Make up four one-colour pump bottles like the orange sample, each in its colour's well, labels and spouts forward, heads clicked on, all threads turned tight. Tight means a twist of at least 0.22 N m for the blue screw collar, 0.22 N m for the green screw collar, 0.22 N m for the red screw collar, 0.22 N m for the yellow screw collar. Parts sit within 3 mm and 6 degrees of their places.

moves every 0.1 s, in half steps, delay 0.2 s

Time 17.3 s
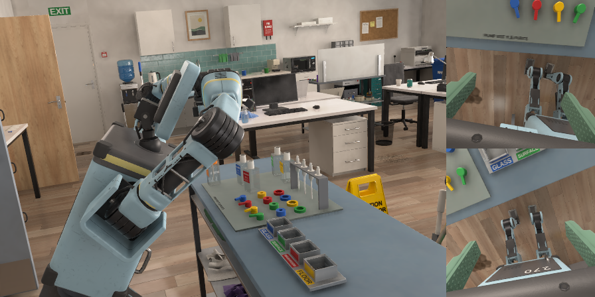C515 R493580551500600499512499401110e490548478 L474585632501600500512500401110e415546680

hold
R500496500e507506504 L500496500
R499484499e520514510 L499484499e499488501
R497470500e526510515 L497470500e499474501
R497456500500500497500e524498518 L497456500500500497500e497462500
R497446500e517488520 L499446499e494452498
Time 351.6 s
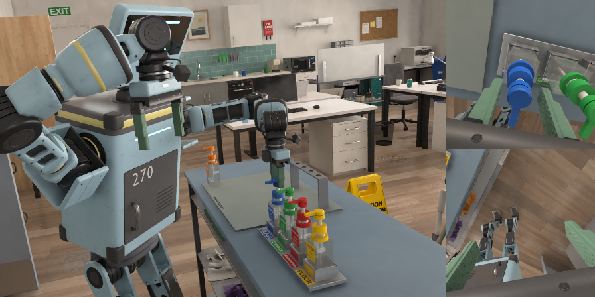C515 R462546454499600500451499413110e396523427 L534616567500600500527500404054e525561644

hold
L500494500
L500484500
L501464501
L501440501
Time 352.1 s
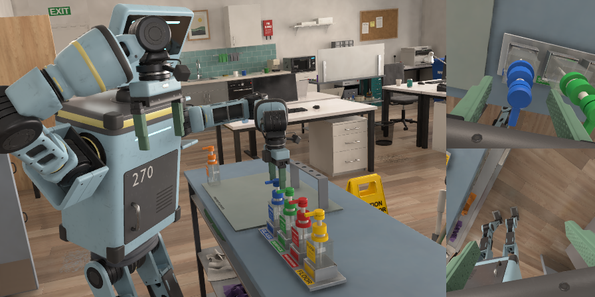C515 R462546454499600500451499413110e396523427 L534616567500600500527500404070e525561644

L499424513
L499420534
L498434560
L494454583
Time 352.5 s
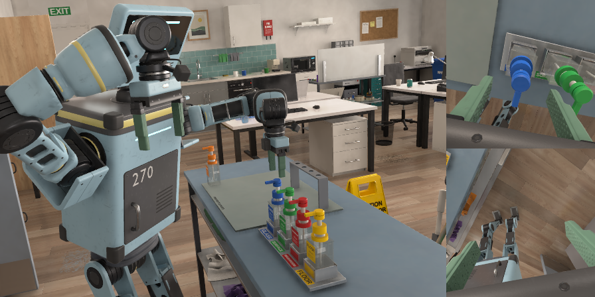C515 R462546454499600500451499413110e396523427 L534604568500600500527500404070e524557645

L493472590
L494484585
L497490567
L499496544
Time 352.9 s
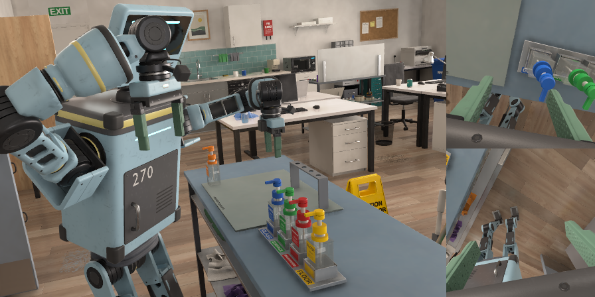C515 R462546454499600500451499413110e396523427 L533593585500600500527500404070e516556658

L499498523
hold
hold
hold
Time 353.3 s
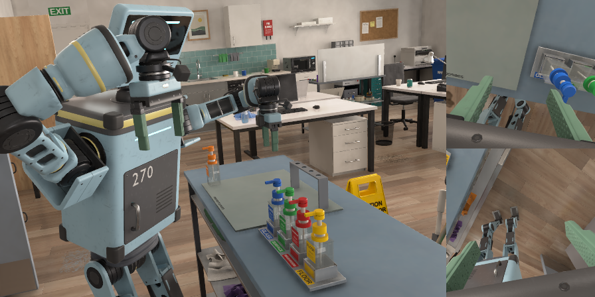C515 R462546454499600500451499413110e396523427 L532592595500600500527500404070e510558666

hold
hold
hold
hold
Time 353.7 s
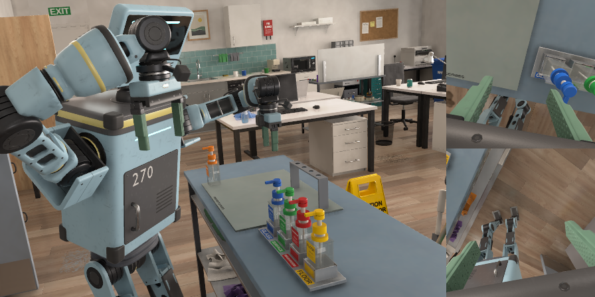C515 R462546454499600500451499413110e396523427 L532591595500600500527500404070e510557666

hold
hold
hold
hold
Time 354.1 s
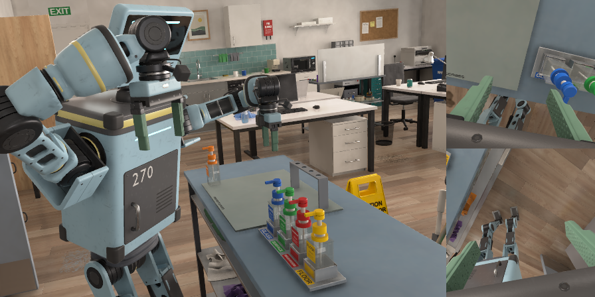C515 R462546454499600500451499413110e396523427 L532592595500600500527500404070e510557666

done
